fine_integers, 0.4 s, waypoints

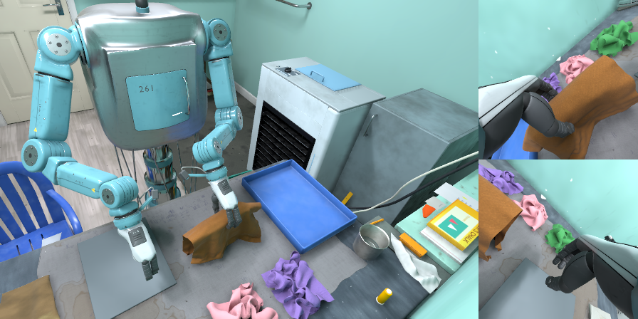R 524 -202 104, 0 0 -100, 100 0 0, 28, tips 15 25 124, 21 68 126, 4 68 125. L 500 44 128, 4 0 -100, -98 -17 -4, 49, tips 16 -12 125, 21 -76 125, 5 -77 126. Base. Camera 945 -253 814, -62 46 -64, 53 84 9
52367,-20230,10432,22224,22190,29,2844,1522,2475,12399,2080,6818,12550,408,6821,12524,50035,4439,12843,-23816,20056,-455,4917,1562,-1240,12455,2094,-7628,12528,461,-7687,12563,0,0,0

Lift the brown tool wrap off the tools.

52358,-20231,10440,22223,22190,31,2824,1517,2465,12404,2065,6864,12558,407,6852,12523,51428,4270,14143,-23466,20472,-462,3390,1650,-2962,12223,2032,-6613,12422,464,-6971,12391,-17,-3,0
